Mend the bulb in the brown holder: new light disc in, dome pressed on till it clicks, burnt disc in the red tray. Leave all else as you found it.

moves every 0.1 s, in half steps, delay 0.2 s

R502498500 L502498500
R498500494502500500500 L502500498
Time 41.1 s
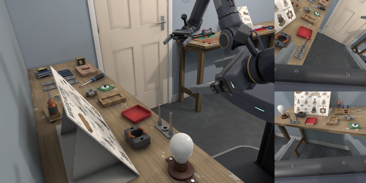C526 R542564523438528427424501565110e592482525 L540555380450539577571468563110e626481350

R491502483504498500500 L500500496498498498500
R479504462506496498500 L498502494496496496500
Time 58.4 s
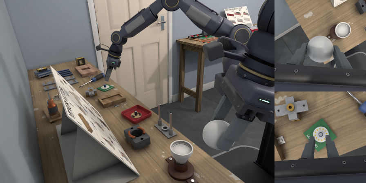C526 R447603503460591492481500598024e536507493 L532567330465594504512500599058e614479364

R492520497
R498508498
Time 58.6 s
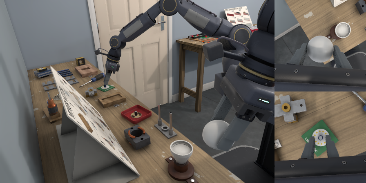C526 R445609503460592492481500598024e533513493 L532567330465594504512500599058e614479364

hold
R502496500500500500493
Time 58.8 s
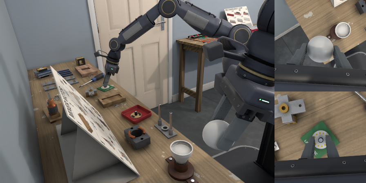C526 R444610503460591492481500598019e532514493 L532567330465594504512500599058e614479364

hold
R502498500500500500496
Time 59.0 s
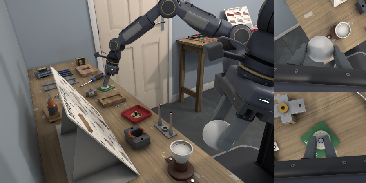C526 R444610503460591492481500598011e532514493 L532567330465594504512500599058e614479364

hold
R502498500500500500496
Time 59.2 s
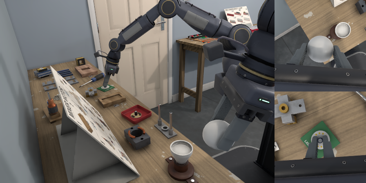C526 R444610503460592492481500598011e532514493 L532567330465594504512500599058e614479364

R502498500500500500504
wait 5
R502484502
R502466500500498500500
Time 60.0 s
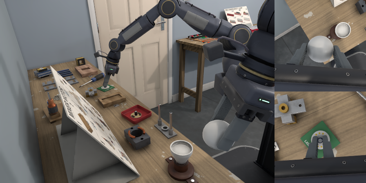C526 R444610502460592492481500598010e532514493 L532567330465594504512500599058e614479364

R509440487500492502500
R517424468500484500500
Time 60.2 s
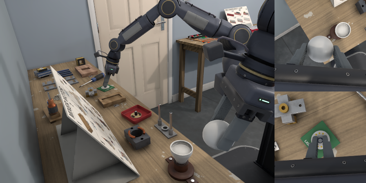C526 R444609503460592492481500598010e533513493 L532567330465594504512500599058e614479364

R532422445500480500500
R544430426500478500500
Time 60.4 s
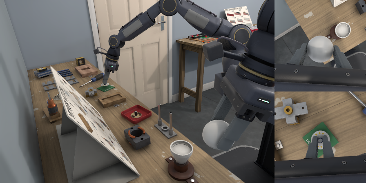C526 R445602501460591491478500597010e536507492 L532567330465594504512500599058e614479364

R553442411500478500500e545442482
R553454407500480500500e541452483
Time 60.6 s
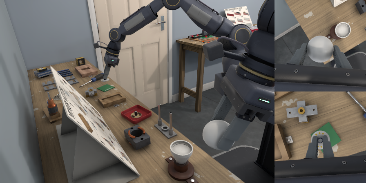C526 R449594494461591488470500595010e541500490 L532567330465594504512500599058e614479364

R554464401500478500500
R556470399500478498500
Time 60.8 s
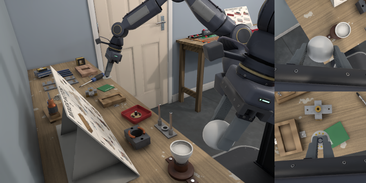C526 R452590488462591486465500594010e543498490 L532567330465594504512500599058e614479364

R556474401500478498500
R556476401500478500500
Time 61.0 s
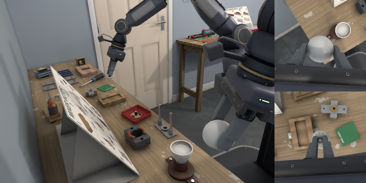C526 R458586477463591483457500590010e548493487 L532567330465594504512500599058e614479364

R554480399498478500500
R556482397498478500500
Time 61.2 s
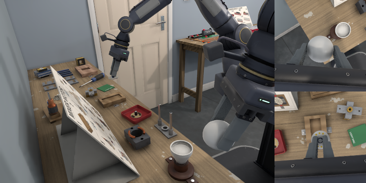C526 R465583464465591479448500586010e553488483 L532567330465594504512500599058e614479364

R556484395500478500500
R556484395500478500500
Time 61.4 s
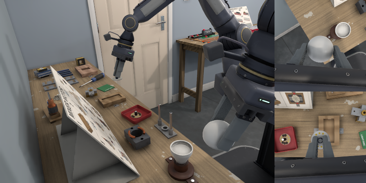C526 R469581456466591477444500583010e555486482 L532567330465594504512500599058e614479364

R554488399500480500500
R554490399500478500500
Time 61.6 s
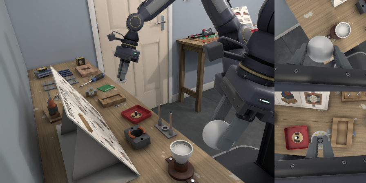C526 R475579445468591474437500578010e558484479 L532567330465594504512500599058e614479364

R554490397500478500500
R552490397500478500500e506502469
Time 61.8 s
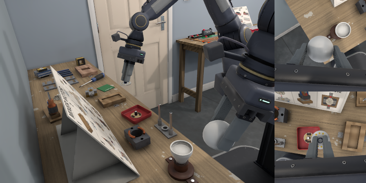C526 R482578431471591472430500571010e561483473 L532567330465594504512500599058e614479364

R554492395498478500500e503504466
R552494397498478500500e505506459
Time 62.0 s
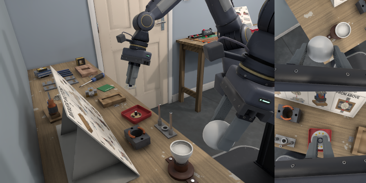C526 R486577423472591470426500567010e562483472 L532567330465594504512500599058e614479364

R552496397500478500500e504510453
R552498397500478500500
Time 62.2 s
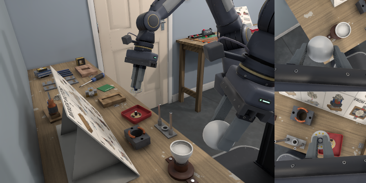C526 R491577412475591468420500561010e562483468 L532567330465594504512500599058e614479364

R552498397500478500500
R552500395498478500500
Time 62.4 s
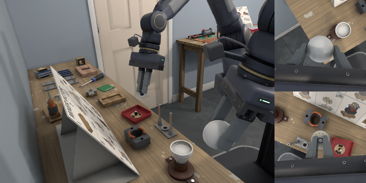C526 R497576401478591466416500554010e563484463 L532567330465594504512500599058e614479364

R550504398498480500500
R550506398498478500500
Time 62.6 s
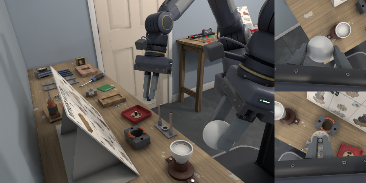C526 R502576390481591464412500547010e564485458 L532567330465594504512500599058e614480364

R550512398500478500500
R546518402500480500500
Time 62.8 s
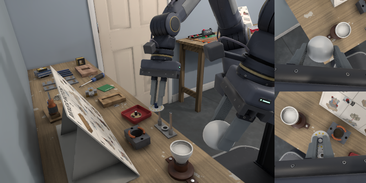C526 R508577376484591462408500538010e564489449 L532567330465594504512500599058e614480364

R543532410498480500500
R534542427498482500500
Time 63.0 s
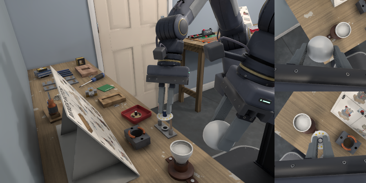C526 R512578368487591462405500532010e564490446 L532567330465594504512500599058e614480364

R521542458498488500500
R509532485498494500500
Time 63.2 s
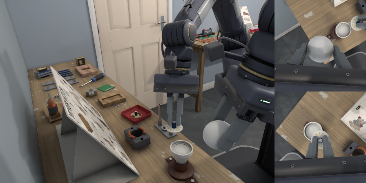C526 R516581358490591461403500525010e564495439 L532567330465594504512500599058e614480364

R502516500
R500504502500498500500
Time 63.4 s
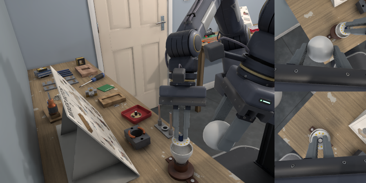C526 R519586352492591460402500521010e563499435 L532567330465594504512500599058e614480364

R500498504
hold
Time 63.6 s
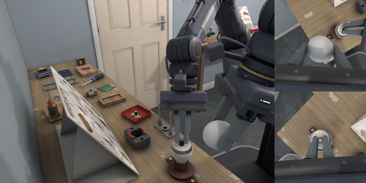C526 R519589352492591459402500520010e562500434 L532567330465594504512500599058e614480364

hold
hold
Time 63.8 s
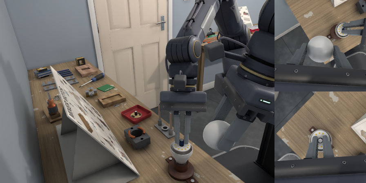C526 R519589352492591460402500519010e562500434 L532567330465594504512500599058e614480364

R500498504
hold
R500498504
hold
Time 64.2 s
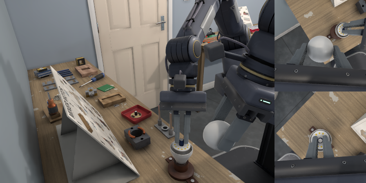C526 R519589352492591460402500519010e562500435 L532567330465594504512500599058e614480364

hold
R500510504
R502520506
R502524506
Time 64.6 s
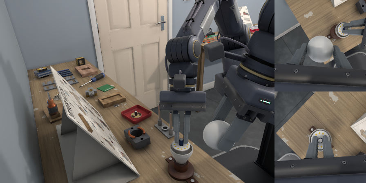C526 R519589352492591460402500519010e562500435 L532567330465594504512500599058e614480364

R502522504
R502522504
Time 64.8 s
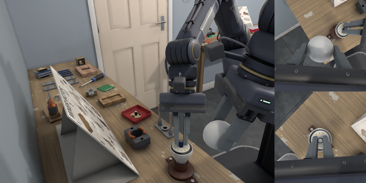C526 R519591352492591460402500519010e562501434 L532567330465594504512500599058e614480364

R503526508
R503526508
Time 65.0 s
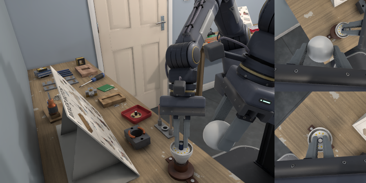C526 R519593352492591459402500519010e561501434 L532567330465594504512500599058e614479364

hold
hold
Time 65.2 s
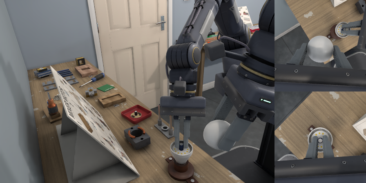C526 R519593352492591458402500519010e561501434 L532567330465594504512500599058e614479364

hold
R501520508
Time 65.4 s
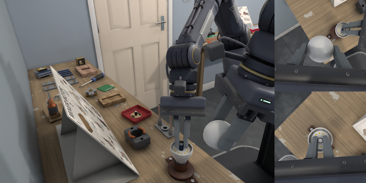C526 R519593352492590458402500519010e561501434 L532567330465594504512500599058e614480364

R500514506504500500510e494508497
R500508506e496506496
R500502504504500500513e498504496
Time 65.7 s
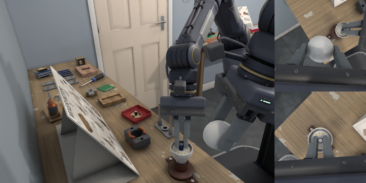C526 R519593352492590458402500519010e561501434 L532567330465594504512500599058e614480364

hold
R502496502502500500500
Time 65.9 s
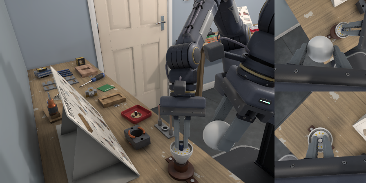C526 R519593353492591459402500519015e560501435 L532567330465594504512500599058e614480364

hold
R502494502 L500498504
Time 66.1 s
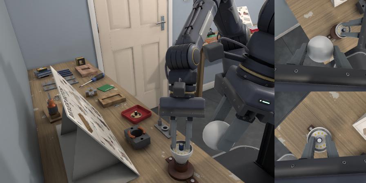C526 R519593353492591460402500519023e560501434 L532567330465594504512500599058e614479364

R500488502 L497504510
R500478502 L492512521
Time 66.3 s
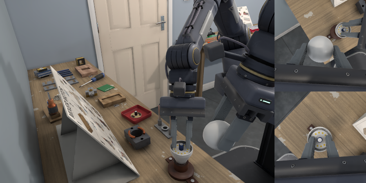C526 R519593353492591460402500519023e560501434 L532567330465594504512500599058e614479364

R499464508500502500500 L479522540
R496458520500504500540 L469532559498502500500
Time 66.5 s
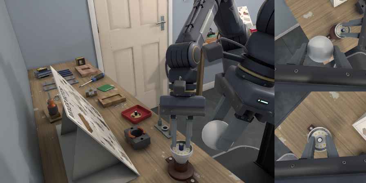C526 R519592353492591460402500519023e561501435 L531568331465594504512500599058e614479364

R486466545502506500540 L460538574
R478476572504508498540 L456544580500502502500
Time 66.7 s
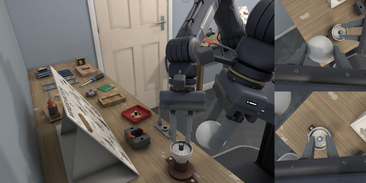C526 R519588354492591460402500520023e562499436 L529571335465594504512500599058e612480365

R471486589504510498540 L462552573500502502500
R469490591504510500540 L471556557
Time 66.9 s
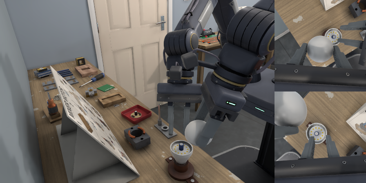C526 R516584361491592462403500523039e562495441 L523577345465594504513500599058e606481370

R471490587504510500500 L483552534
R478490572504508500500 L495544512500502502500
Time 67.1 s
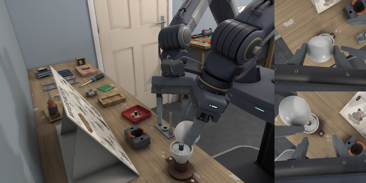C526 R514584368490592463403500526061e562493444 L520581350465594504513500599058e603482371

R484492549502506500500 L502532502
R491494531502504500500 L502526500
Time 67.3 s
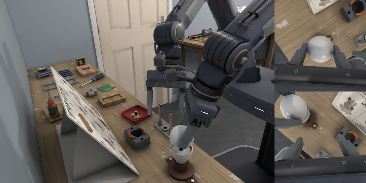C526 R511583377489593464404500529079e562490449 L519587353465593504513501599058e599485372

R497496516 L502524500
R500498506 L504524500
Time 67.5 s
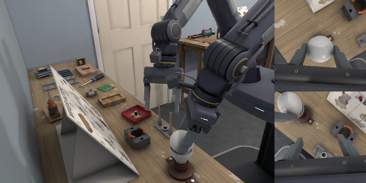C526 R509582381488593465405500531079e562488452 L519590353464593505514500599058e598486371

L506526502
L506534502
